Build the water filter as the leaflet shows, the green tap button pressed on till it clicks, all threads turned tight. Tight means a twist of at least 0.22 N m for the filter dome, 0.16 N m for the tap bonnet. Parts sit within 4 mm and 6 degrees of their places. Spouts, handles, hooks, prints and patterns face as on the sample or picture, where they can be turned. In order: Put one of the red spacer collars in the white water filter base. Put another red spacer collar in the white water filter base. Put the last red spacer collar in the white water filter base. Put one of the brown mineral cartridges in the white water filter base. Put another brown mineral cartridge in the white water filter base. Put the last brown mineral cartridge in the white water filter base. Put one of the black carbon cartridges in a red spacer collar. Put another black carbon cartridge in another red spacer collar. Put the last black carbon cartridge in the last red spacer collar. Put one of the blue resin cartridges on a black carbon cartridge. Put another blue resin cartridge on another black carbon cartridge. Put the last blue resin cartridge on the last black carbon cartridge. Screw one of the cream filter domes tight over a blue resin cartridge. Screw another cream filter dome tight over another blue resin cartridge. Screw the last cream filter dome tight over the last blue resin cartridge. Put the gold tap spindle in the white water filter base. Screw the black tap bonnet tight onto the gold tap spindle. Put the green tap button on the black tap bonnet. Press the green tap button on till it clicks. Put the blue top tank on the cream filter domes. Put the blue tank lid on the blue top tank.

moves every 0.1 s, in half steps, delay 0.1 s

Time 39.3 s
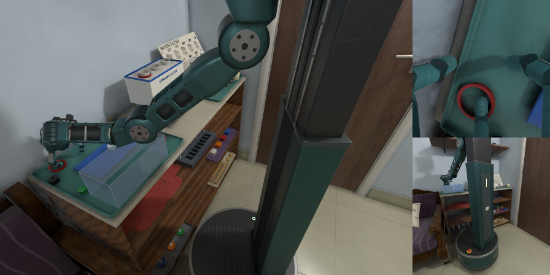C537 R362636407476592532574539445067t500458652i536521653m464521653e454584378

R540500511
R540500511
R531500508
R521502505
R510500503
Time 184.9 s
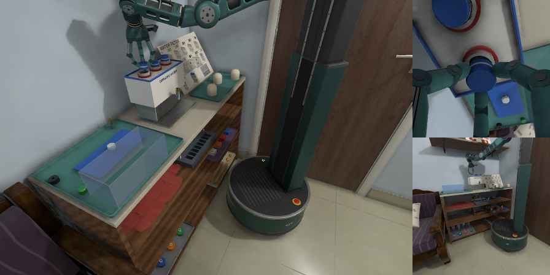C537 R429575484501600500529500404032t500476652i521512652m479512652e499528475

hold
hold
R500506502
R500512502
R502514502
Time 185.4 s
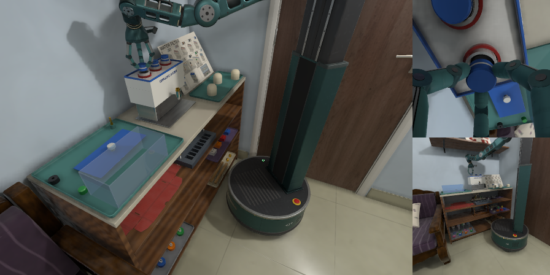C537 R429576484500600500529500404032t500476652i521512652m479512652e499527475

R502512502
R500508500
R500506500
hold
hold
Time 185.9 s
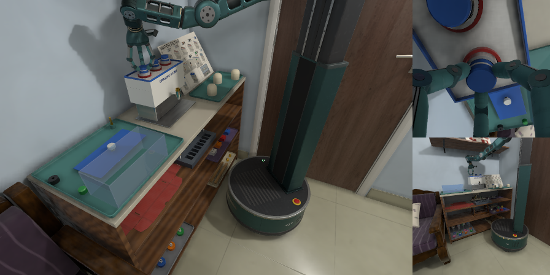C537 R429579485500600500529500404032t500476652i521512652m479512652e499528475

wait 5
R502500498t500506498i492495497m508495497
Rt500499500i499500500m501500500
Ri501500500m499500500
Rt500499500i501501500m499501500
Rt500499500i502501500m498501500
Rt500498500i502501500m498501500
Rt500491500i507504500m493504500
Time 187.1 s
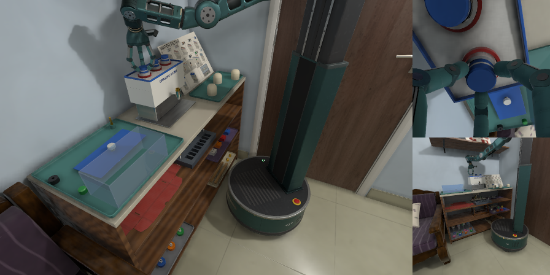C537 R429579484500600500529500404037t500474652i523513652m476514653e500528475

Rt500486500i512507500m489507500
hold
Rt500493500
hold
hold
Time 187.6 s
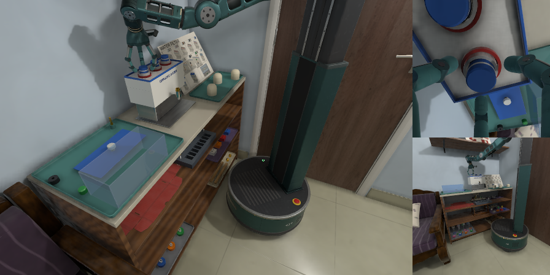C537 R429579484500600500529500404065t500459652i535520653m465520653e500528475

R500490500
R500472500
R511456509
R535450522502500500500
R561466537502500502500
R581494548504498503500
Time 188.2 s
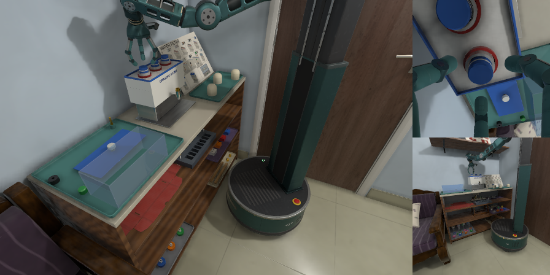C537 R432571486500600501529501404065t500459652i535520653m465520653e501531475

R594516555504498501500
R596526554504498501500
R594530555504498499500
R592534555504498499500
R590536557
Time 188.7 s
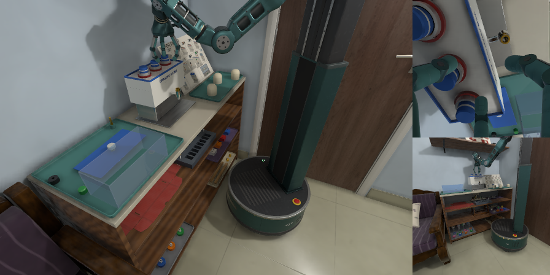C537 R455574499496600504531505405065t500459652i535520653m465520653e517555482

R586540558
R582546558
R578550561
R572554561500500498500
R567558564498500496500
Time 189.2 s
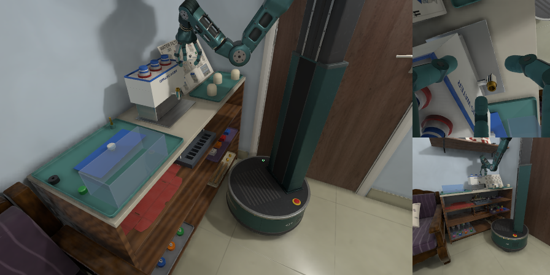C537 R477585515496600505531506405065t500459652i535520653m465520653e536569489

R563562565
R559564567498498498500
R557564567498496498500
R555566568498496498500
R555566566498496498500
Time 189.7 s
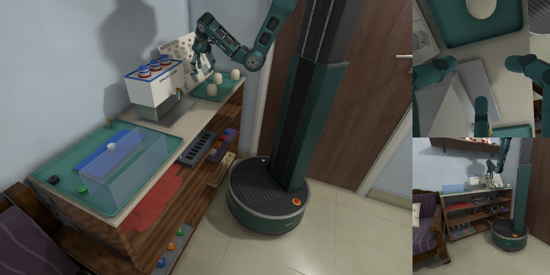C537 R494601532498600502533502405065t500459652i535520653m465520653e554576493

R552564562498498498500
R543556549498498498500
R526544531
R514530514
R505514505
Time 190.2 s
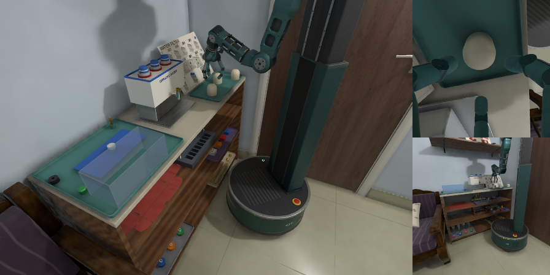C537 R505616546500600499535499406065t500459652i535520653m465520653e563579494

hold
hold
hold
hold
R498518500
R496536501
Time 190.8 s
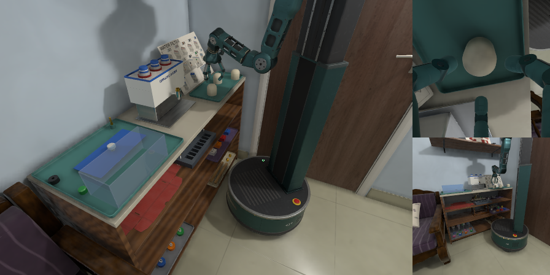C537 R506618546500600500535500406065t500459652i535520653m465520653e564579493

R498552500
R498556500502498500500
R500550500
R500536500
R500520502
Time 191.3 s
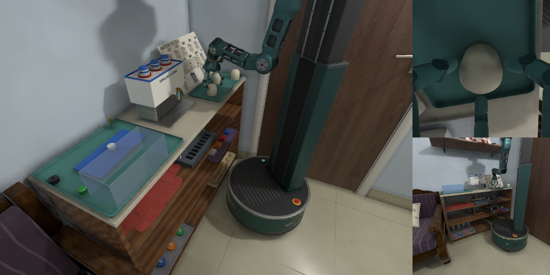C537 R505630547500600500536500407065t500459652i535520653m465520653e565579492

hold
hold
hold
Rt500505500i496497500m505497500
hold
Rt500505500i496497500
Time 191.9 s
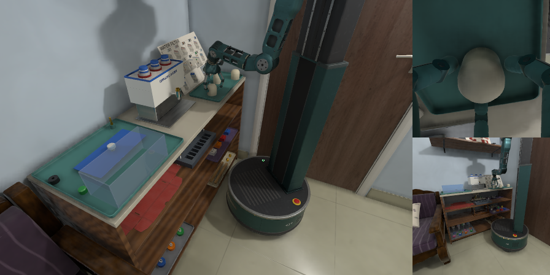C537 R505633547500600500536500407061t500461652i534519653m467519653e566579492

Rt500505500i496497500m505497500
Rt500505500i496497500m500500499
Rt500501499i499499499m502499499
Rt500507498i491495497m510494497
Rt500513496i483490494m519489494
Rt500517494i479488491m523487491
hold
R500490500m521488491
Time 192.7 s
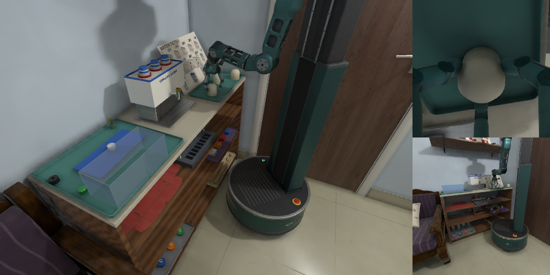C537 R505633547500600500536500407052t500466652i530517652m470517652e566579492

R500472500
R494446499
R485420496500496500500
R469406492500490500500
R450406488500484498500
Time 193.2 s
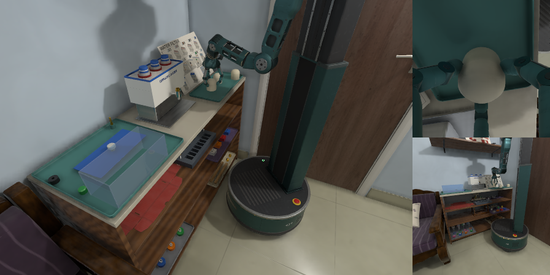C537 R504623546500600501537501407051t500467652i530517652m470517652e564579493

R438408486500480498500
R434408486500478498500
R435410484498480500500
R435410484498480500500
R435410484500478500500
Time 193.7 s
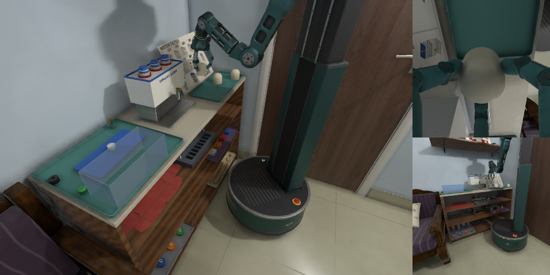C537 R489598543501600501552500414051t500467652i530517652m470517652e548573500

R433410482500478500500
R428416477500478500500
R426420471500478500500
R423428464500480500500
R420436456498480500500
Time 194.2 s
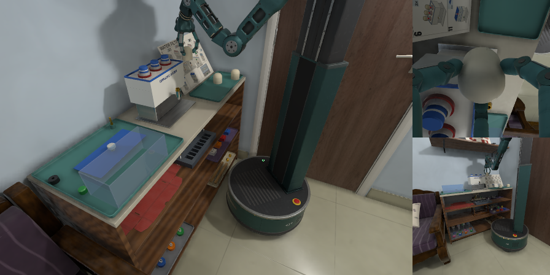C537 R471576537501600501568500426051t500467652i530517652m470517652e528561504

R417450450498480502500
R415464448498480502500
R428484457500484502500
R450502470500490502500
R474512483500494502500
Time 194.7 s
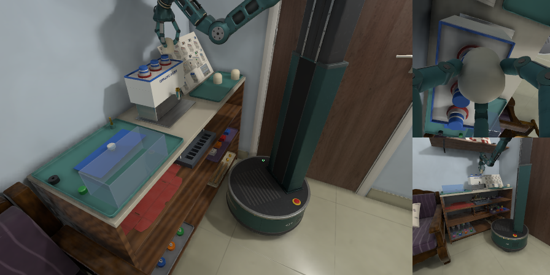C537 R450565525501600500579500439051t500467652i530517652m470517652e513548501

hold
R500502500
hold
hold
R500504500
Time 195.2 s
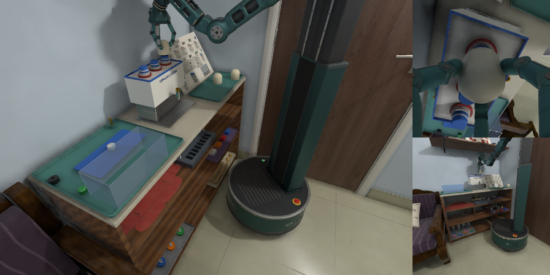C537 R446566523500600500581500441051t500467652i530517652m470517652e512547500

R500512502
R502520502i479489492m522488491
R502526500
R500526500i479489492m522488491
R500524500i479489492m522488491
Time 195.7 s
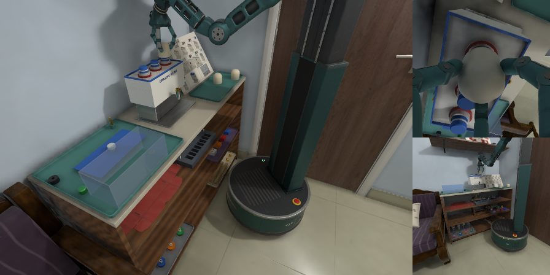C537 R446570524500600500581500441051t500467652i530517652m470517652e514549500

R500516500i479489492m522489491
R500512500i479489492m522489491
R500508500i479489492m522489491
R502508500i479489492m522489491
Ri479489491m522489491
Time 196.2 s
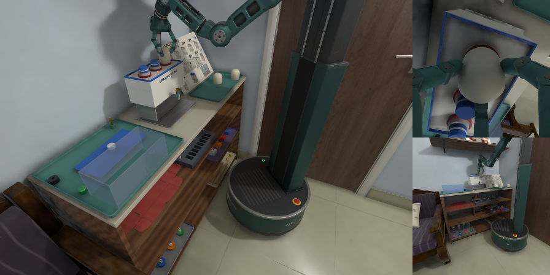C537 R446575524500600500581500441051t500467652i530517652m470517652e515551499

Ri479489492m522489492
Ri479490492m522489492
Ri479490492m522489492
Rt500512496i484492494m517491494
R504502498500502498500t500504499i494497499m506497499
R510502497t500499500i501500500m499500500
R513502494t500499500i501501500
R519502493t500499500i502501500m499501500
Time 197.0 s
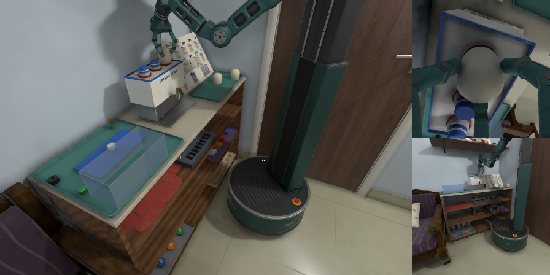C537 R447575523500600500580500441055t500463652i530517652m469518653e516551499

R530502498t500500499i503502500m498501500
R543502505t500499499i505503500m495503500
R551504506498500498500t500496499i510506500m490506500
R554504499t500497499
R553502485
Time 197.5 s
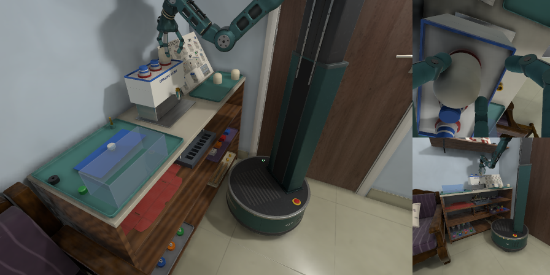C537 R455575525500600500580500440074t500450652i537522652m463522653e520556499

R547500472
R533500459t500504500
R520500451
R501500445t500503500
R485502445t500501500
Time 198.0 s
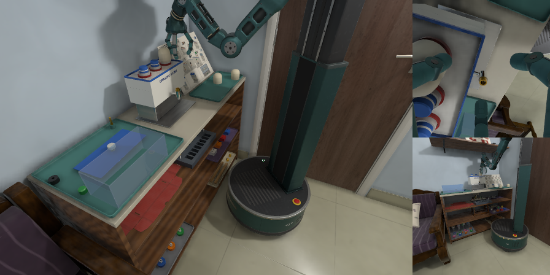C537 R465575517500600500580500440078t500453652i541524652m459524652e526562496

R468502454
R457502465t500497501
R450502484t500495501
R448500503t500494501
R452500520t500493501
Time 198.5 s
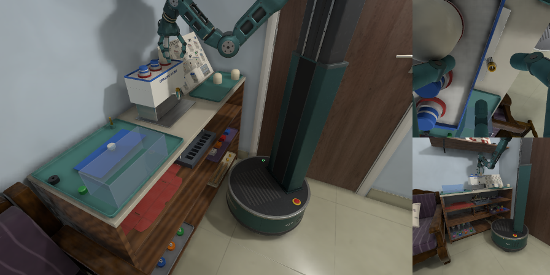C537 R456576508500600500580500441076t500456652i541524652m459524652e522560491

R458500536t500492501
R472500548t500492500
R487500558t500494500
R507502558
R522500550t500501500
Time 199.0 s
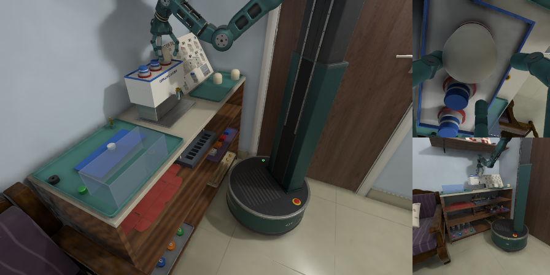C537 R448576517501600500581499441083t500446653i541524652m459524652e517554495

R535500536t500503500
R543500523t500504500
R547500506t500505500
R549500492t500507500
R543500476t500508500
